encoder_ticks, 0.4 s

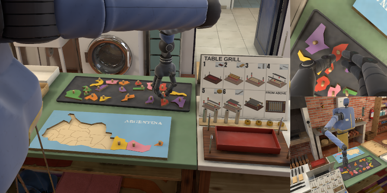R joints 77 55 -102 76 -67 0 -5, 784 -558 861, -2 4 -100, -44 90 4, 14, tips 0 -19 177, 15 18 178, -15 18 178. Torso joints 874. Base. Camera -636 -547 1670, 86 5 -50, 5 -100 -2
2929,2676,886,2911,1289,2052,1988,14,0,-19,177,15,18,178,-15,18,178,874,0,0,2048

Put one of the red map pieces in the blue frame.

2921,2671,886,2903,1297,2051,1985,14,0,-19,177,15,18,178,-15,18,178,874,0,0,2048
